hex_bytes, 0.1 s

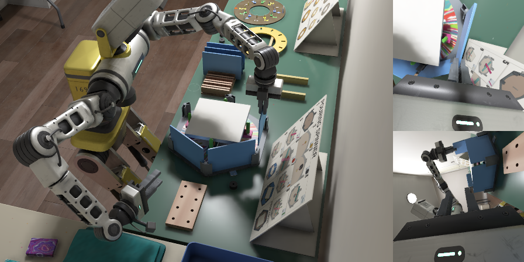R -166 1037 860, 57 0 82, 0 100 0, 30. L 170 1038 1140, 0 100 0, 96 0 -27, 3. Base. Camera 1227, -3 70 71, 100 5 0

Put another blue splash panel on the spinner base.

800800800800800800BA080080181F800800800FFF800800800
